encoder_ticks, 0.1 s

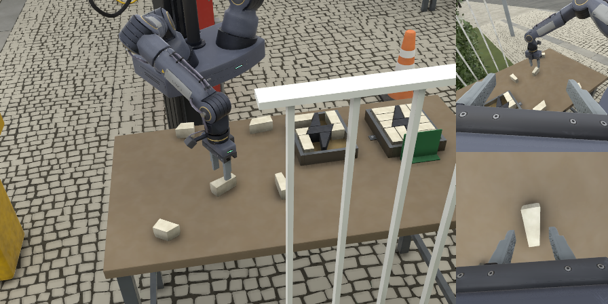R joints 27 59 27 65 -48 64 -78, 593 -330 79, 0 0 -100, -100 2 0, 51. L joints 17 -23 -3 132 60 67 56, 318 142 433, 48 -83 -28, -88 -43 -22, 110. Torso joints 570. Base. Camera 1581 -965 1052, -66 44 -61, 60 80 -7
2356,2717,2356,2788,1498,2777,1162,51,2239,1782,2009,3555,2727,2811,2690,110,570,0,0,2048

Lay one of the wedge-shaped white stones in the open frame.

2356,2721,2352,2790,1495,2770,1168,51,2238,1782,2009,3555,2727,2811,2690,110,570,0,0,2048
